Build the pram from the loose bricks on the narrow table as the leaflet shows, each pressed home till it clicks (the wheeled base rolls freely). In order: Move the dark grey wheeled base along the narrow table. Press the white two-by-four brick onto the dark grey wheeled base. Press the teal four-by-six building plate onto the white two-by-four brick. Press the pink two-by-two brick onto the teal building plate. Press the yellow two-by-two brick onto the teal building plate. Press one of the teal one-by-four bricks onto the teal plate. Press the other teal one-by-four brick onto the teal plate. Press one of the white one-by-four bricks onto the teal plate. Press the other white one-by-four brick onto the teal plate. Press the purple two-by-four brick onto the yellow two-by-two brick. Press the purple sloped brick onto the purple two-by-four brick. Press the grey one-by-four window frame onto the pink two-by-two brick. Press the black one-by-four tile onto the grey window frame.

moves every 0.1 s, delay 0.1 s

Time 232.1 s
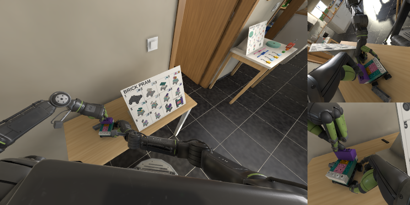C553 R437658313427569499499500600050t517504625i517594626m506544566r490542559l478540553e547618271 L425634320501599510400501501000t508446619i519461621m506456567r490459561l479460555e371576252

Lt510481491i503517490m500501501r499500500l500501500
Rm500500499 Lt510482491i503516490m500500498r500500497l500500498
Rr500500499 L501506501t507511505i498488505
L504498503t505512506m500501501r500500501l501500500
Rl500501499 L505492505t505513506i497485506m500501502
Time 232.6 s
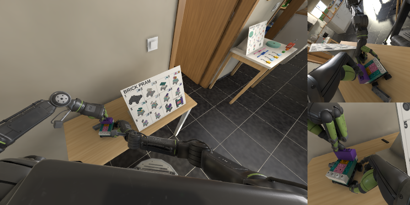C553 R437658313427569499499500600050t518504625i517594626m506544566r490542558l478540553e547618271 L425633320500600509400500501000t508449620i519459622m506455567r490459560l479460554e371576252

Rt495505500m500501499 L504487505t507509504m500500502r500500503l500500502
L502485502t506517503i497480504m500500502r500499503l500500502
L501484500t506517502i497478503m500500502r500499503
L500484499499496500500t506519502m500501505r500500502l500500502
L498486499498491500500t505511501i499490500m500500502r500500502
